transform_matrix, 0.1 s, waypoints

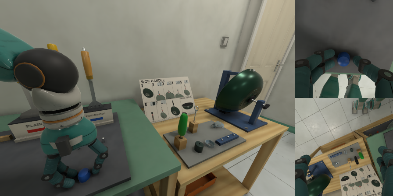R 329 -296 455, -1 0 -100, 0 100 0, 126, tips 0 -75 146, 12 74 147, -12 74 147. L 362 154 29, 0 0 -100, 36 -93 0, 35, tips 0 26 146, 12 -26 147, -12 -25 147. Base. Camera 201 0 281, 94 0 -35, 0 -100 0
right matrix: -1.000 0.002 -0.006 0.329 0.002 1.000 -0.003 -0.296 0.006 -0.003 -1.000 0.455; gripper: 0.126; thumb: 0.000 -0.075 0.146; index: 0.012 0.074 0.147; middle: -0.012 0.074 0.147
left matrix: 0.931 0.364 0.000 0.362 0.364 -0.931 0.003 0.154 0.001 -0.003 -1.000 0.029; gripper: 0.035; thumb: 0.000 0.026 0.146; index: 0.012 -0.026 0.147; middle: -0.012 -0.025 0.147
base: 0.000 0.000 0.000

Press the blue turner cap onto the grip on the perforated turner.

right matrix: -1.000 0.002 0.000 0.329 0.002 1.000 0.003 -0.296 0.000 0.003 -1.000 0.455
left matrix: 0.931 0.365 -0.003 0.361 0.365 -0.931 0.016 0.154 0.003 -0.016 -1.000 0.029; gripper: 0.026; thumb: 0.000 0.021 0.146; index: 0.012 -0.021 0.147; middle: -0.012 -0.021 0.147
